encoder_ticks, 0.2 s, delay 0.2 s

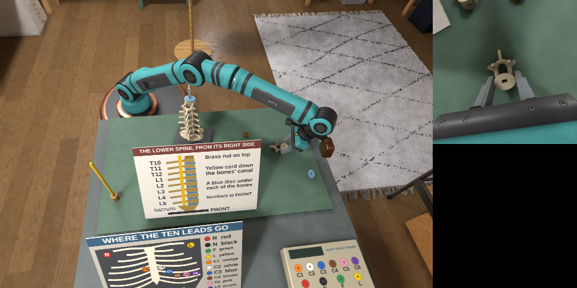R joints -96 47 45 -10 109 -24, -1 937 39, 20 -36 -91, -87 -49 0, 40. Base. Camera 672 1024 989, -45 -29 -84, -60 80 4
956,2586,2563,1937,3290,1769,40,0,0,2048

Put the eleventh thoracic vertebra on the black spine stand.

961,2458,2686,1864,3245,1555,35,0,0,2048
